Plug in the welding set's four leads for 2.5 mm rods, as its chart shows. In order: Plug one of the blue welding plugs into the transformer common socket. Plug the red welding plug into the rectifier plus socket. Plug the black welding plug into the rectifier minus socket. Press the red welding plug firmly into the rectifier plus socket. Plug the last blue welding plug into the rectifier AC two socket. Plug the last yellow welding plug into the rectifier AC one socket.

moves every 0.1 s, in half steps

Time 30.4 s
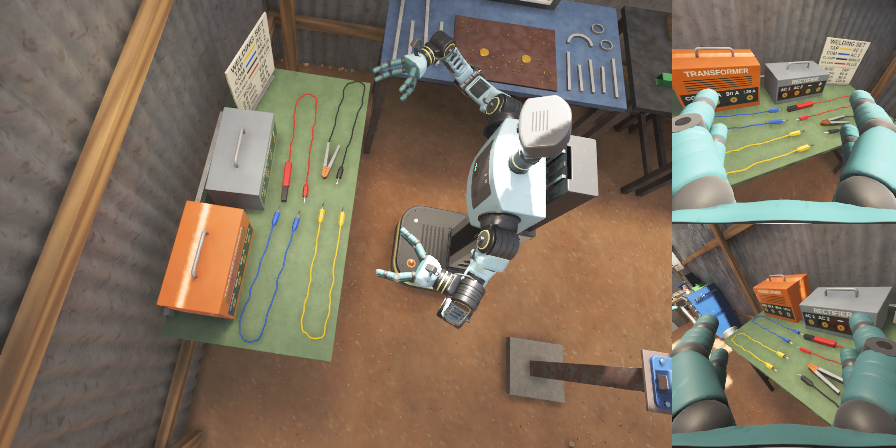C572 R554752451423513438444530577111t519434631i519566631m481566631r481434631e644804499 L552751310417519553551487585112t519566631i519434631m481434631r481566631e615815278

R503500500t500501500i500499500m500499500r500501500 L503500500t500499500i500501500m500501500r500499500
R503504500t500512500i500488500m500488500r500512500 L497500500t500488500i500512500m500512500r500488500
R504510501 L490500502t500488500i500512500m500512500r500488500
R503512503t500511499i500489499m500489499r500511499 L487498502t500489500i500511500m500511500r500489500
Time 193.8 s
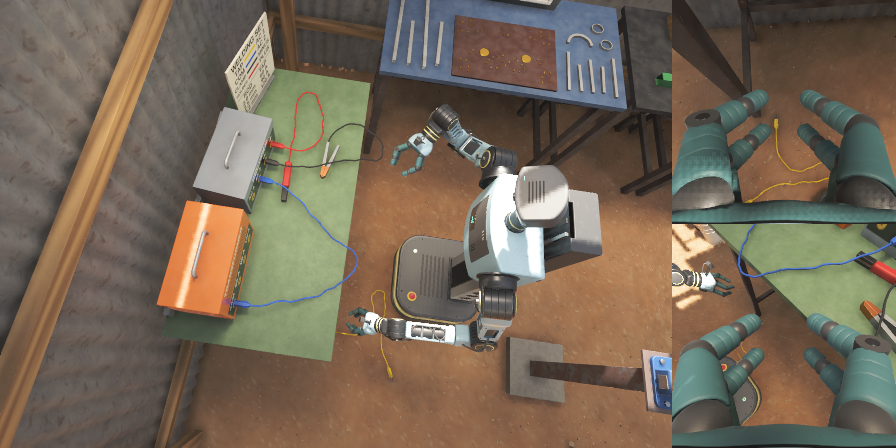C572 R571801401442560446432500573039t519472631i519528631m481528631r481472631e642830445 L538903275432572517524500597027t519521631i519479631m481479631r481521631e649844259

R503544500e499546501 L501544499e500548500
R503546500e501548501 L501546499e500548500
R503548500e501548501 L501546499e500548500
R501548499e500550500 L501548499e500548500
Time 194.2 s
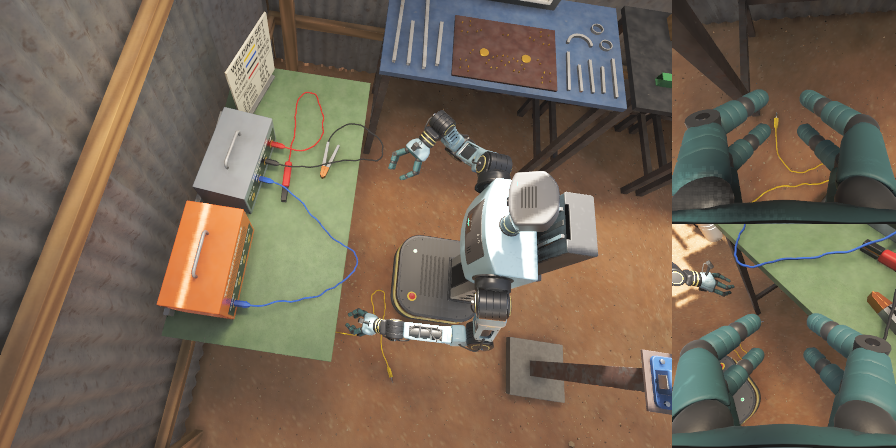C572 R571810401442560446432500573039t519472631i519528631m481528631r481472631e643839444 L538911275432572517524500597027t519521631i519479631m481479631r481521631e649853259

R501546499e499548501 L501546501e500548500
R503546500e499548501 L501546501e500548500
R503546500e499548501 L501546501e500548500
R503546500e499548501 L501546499e500548500
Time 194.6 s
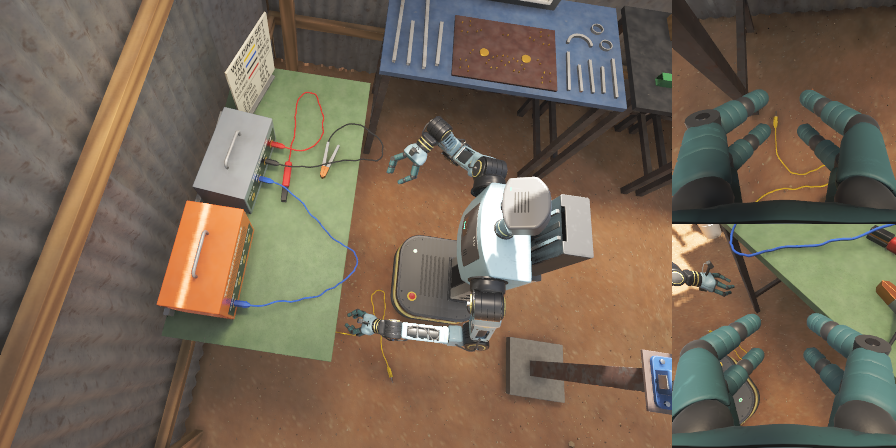C572 R571818401442560446432500573039t519472631i519528631m481528631r481472631e642848445 L538920275432572517524500597027t519521631i519479631m481479631r481521631e649861259

R501548499e501550499 L501550499e500548500
R501548499e501548499 L501550499e500548500
R501546499e500548500 L500546500e500548500
R503544500e499546501 L500544500e500548500
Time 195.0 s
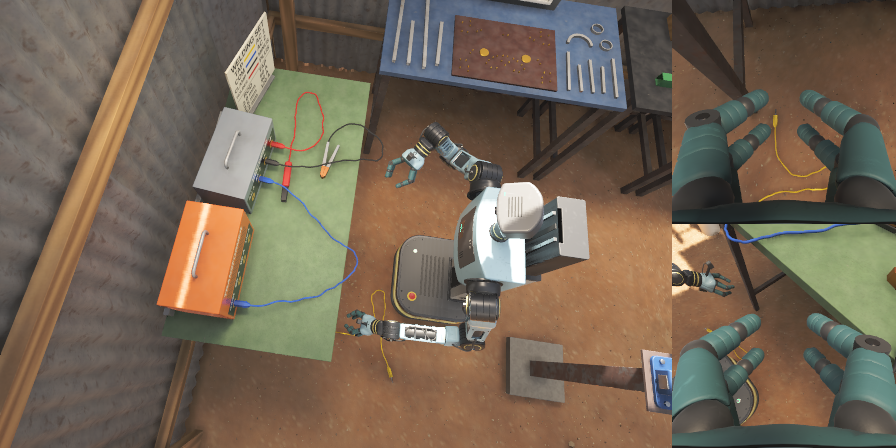C572 R571827401441560446432500573039t519472631i519528631m481528631r481472631e642857444 L538929275432572517524500597027t519521631i519479631m481479631r481521631e649870259

R503546500e500548500 L500546500e500548500
R503546500e500548500 L501546499e500548500
R501548499e500548500 L503546500e500548500
R501546499e500548500 L503546500e501548499
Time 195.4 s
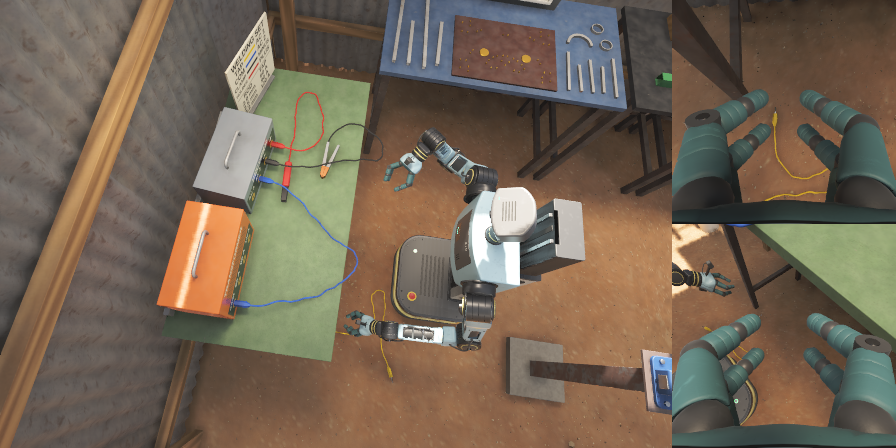C572 R571836401442560446432500573039t519472631i519528631m481528631r481472631e642865444 L538937275432572517524500597027t519521631i519479631m481479631r481521631e649879259

R501546499e500548500 L501546501e500548500
R501546501e499546501 L500546500e500548500
R501546501e500548500 L500546500e500550500
R503546500e499548501 L501548499e500550500
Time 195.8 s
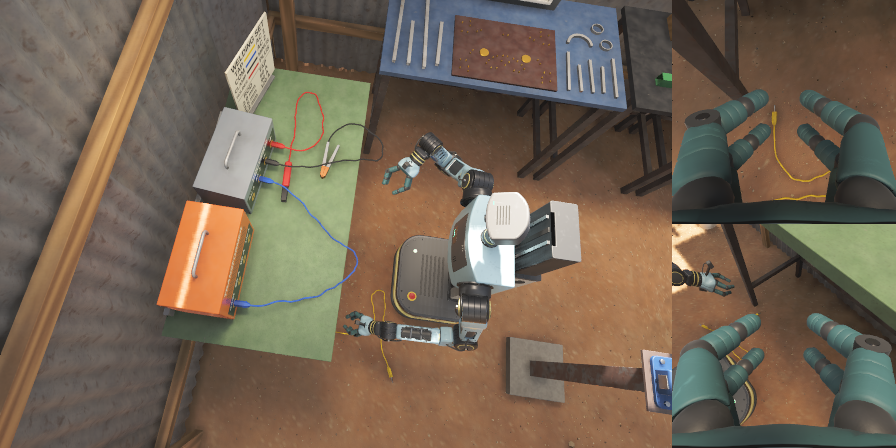C572 R571844401442560446432500573039t519472631i519528631m481528631r481472631e642874445 L538946275432572517524500597027t519521631i519479631m481479631r481521631e649887259

R501548499e500550500 L501548499e500550500
R501550499e500550500 L501550499e500550500
R501550499e501550499 L500550500e500550500
R503548500e500548500 L500548500e500550500
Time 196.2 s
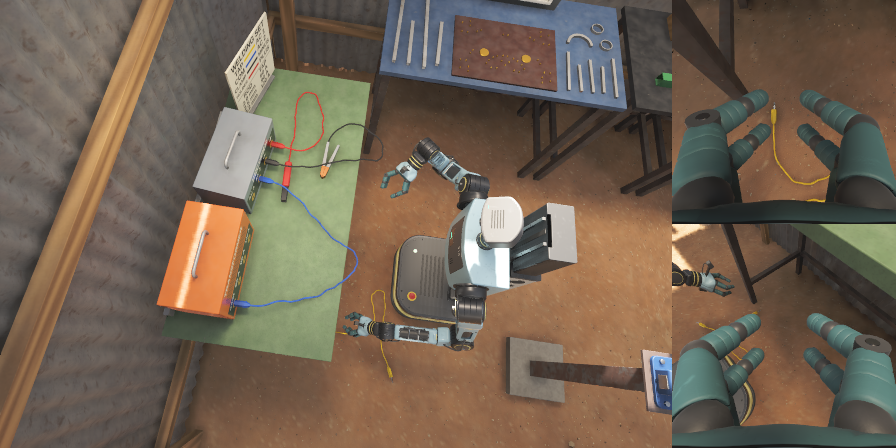C572 R571853401442560446432500573039t519472631i519528631m481528631r481472631e642883445 L538955275432572517524500597027t519521631i519479631m481479631r481521631e649897259

R503542500e496546504 L500542500e501548499
R503536500e490540508 L501534499e503548497
R500528500e492532506 L503528500e501538499
R501520499e495522503 L501520501e500526500
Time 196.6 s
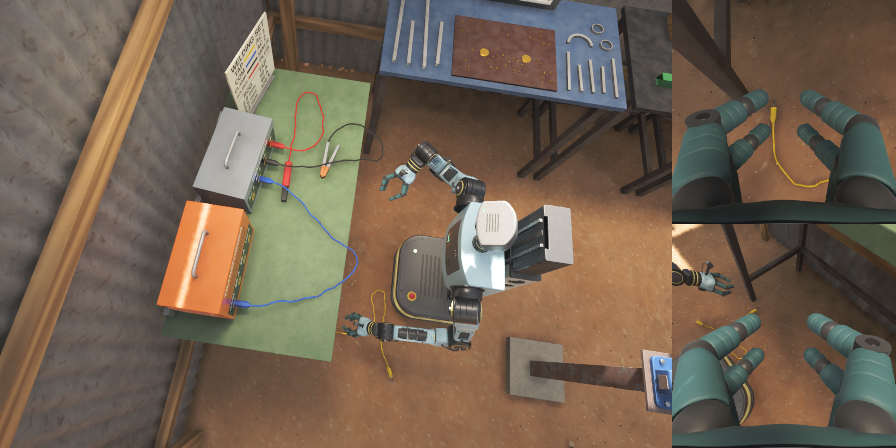C572 R571860401442560446432500573039t519472631i519528631m481528631r481472631e641891446 L538961275432572517524500597027t519521631i519479631m481479631r481521631e650905259

R501510499e500512500 L500512500e500512500
L500506500
hold
hold
hold
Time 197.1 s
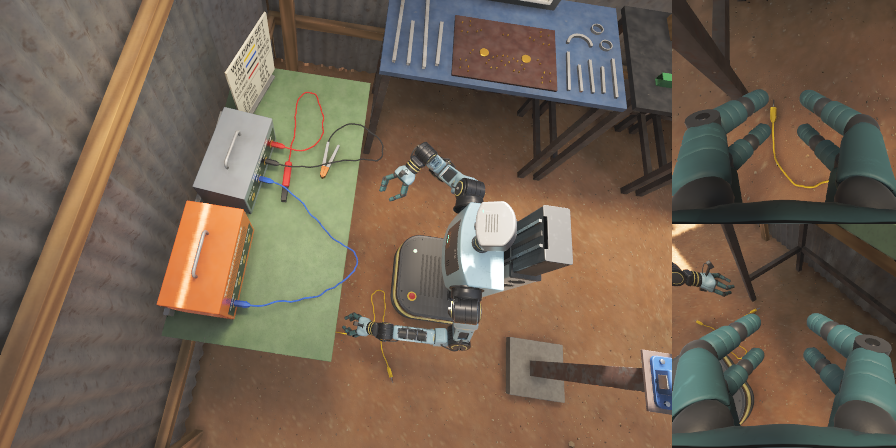C572 R571861401442560446432500573039t519472631i519528631m481528631r481472631e641892446 L538962275432572517524500597027t519521631i519479631m481479631r481521631e650906259

R501506499 L500504500
R501514499e501516499 L500514500e500516500
R501526501e500530500 L500526500e500530500
R501540501e499542501 L503540500e501544499
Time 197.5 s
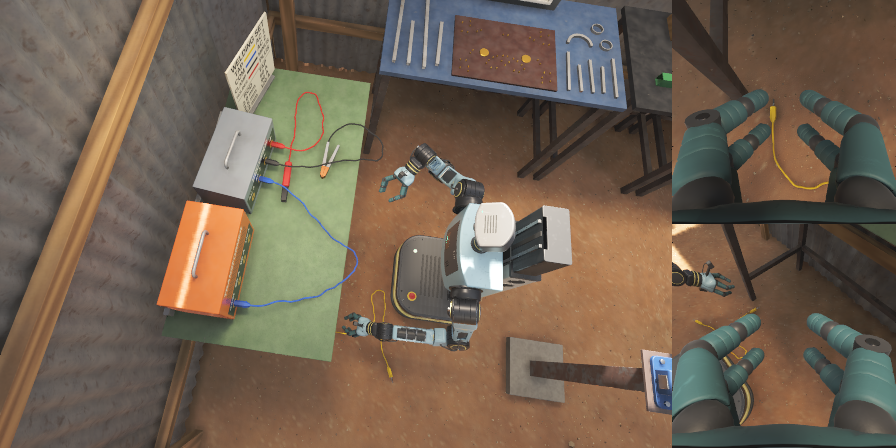C572 R571863401442560446432500573039t519472631i519528631m481528631r481472631e641894445 L538965275432572517524500597027t519521631i519479631m481479631r481521631e650909259

R501550501e501550499 L501548499e500548500
R501560499e508556494 L501560499e499550501
R501558499e508556494 L500560500e497550503
R501554499e505552497 L501554501e499550501
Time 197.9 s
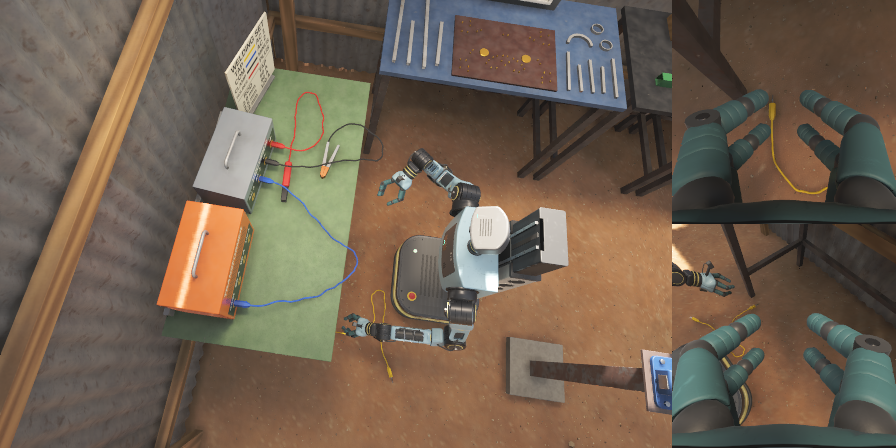C572 R571873401442560445432500573039t519472631i519528631m481528631r481472631e642904445 L538975275432572517524500597027t519521631i519479631m481479631r481521631e649918259

R503550500e501550499 L500548500e500550500
R503550500e500550500 L500548500e500550500
R501546499e499548501 L501548499e500550500
R500546500e499548501 L501548499e500548500
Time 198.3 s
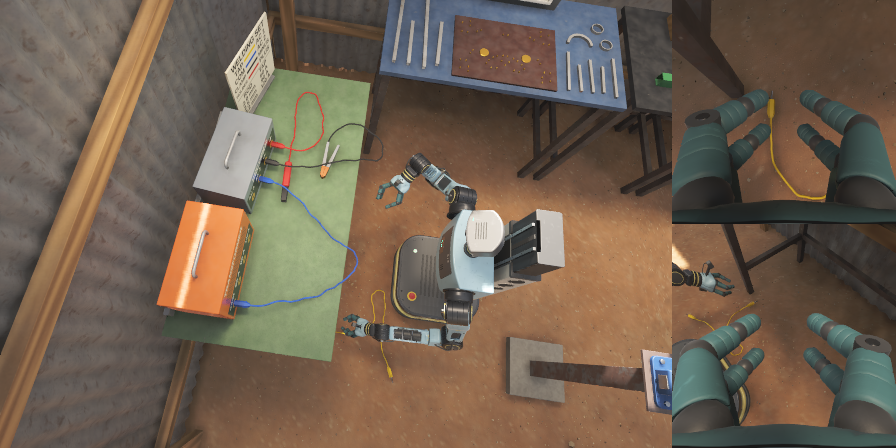C572 R571883401442560446432500573039t519472631i519528631m481528631r481472631e642913444 L538985275432572517524500597027t519521631i519479631m481479631r481521631e649927259

R500546500e499546501 L500546500e500548500
R503548500e500550500 L500548500e500548500
R503550500e501550499 L500548500e500550500
R501550499e501550499 L500550500e500550500
